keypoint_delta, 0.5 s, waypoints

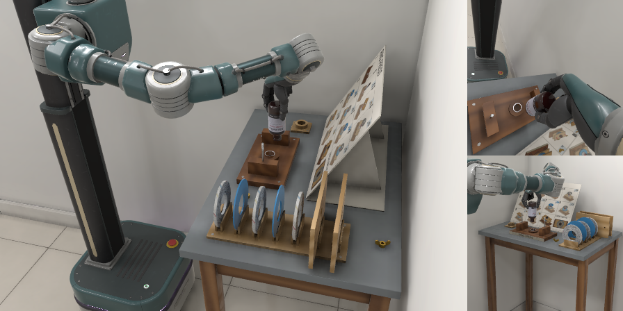R 85 600 1088, 1 100 0, -44 0 90, 39, tips 15 19 124, 24 73 126, 6 72 125, -10 43 56, -22 41 51. Base. Camera 1540, -3 56 83, 100 5 0

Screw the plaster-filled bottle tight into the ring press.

R484528486494500516498500484t503534490i498483496m500483494r500499500l501500501 B500499500
